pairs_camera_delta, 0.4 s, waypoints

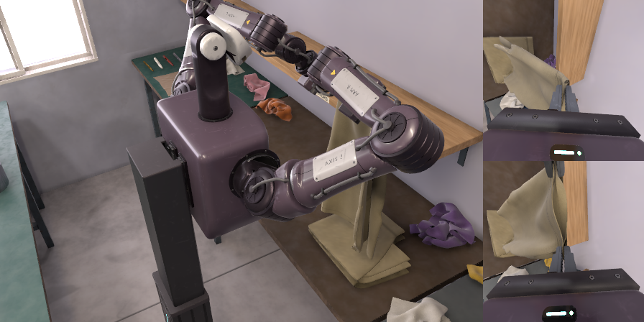R 347 -128 1194, 56 25 79, 59 -79 -17, 4. L 280 -199 1299, 74 44 51, 59 -79 -17, 6. Base. Camera 1176, -7 -80 -59

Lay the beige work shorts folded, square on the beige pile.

R: position x=+109 y=-10 z=+29 rotation rx=+1.3 ry=+2.0 rz=-1.8 grip=-4 | L: position x=+111 y=-12 z=+32 rotation rx=+1.5 ry=+1.8 rz=-1.9 grip=+1 | base forward=+0 left=+0 turn_left=+0.0
